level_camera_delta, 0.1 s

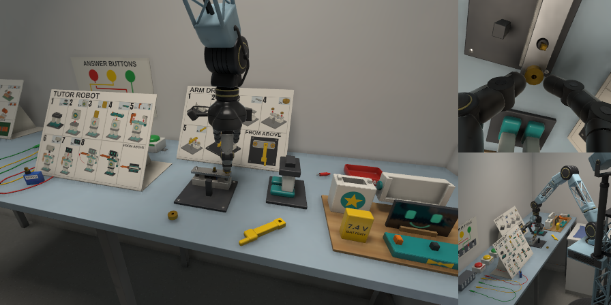R -5 271 552, 0 100 4, -2 -4 100, 19, tips 0 -22 176, 30 124 157, 0 20 178, -30 125 157. Base. Camera 369, 0 41 91, 100 0 0

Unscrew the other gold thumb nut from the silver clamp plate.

R500500500500550500499t500501500i500500500m500499500r500500500
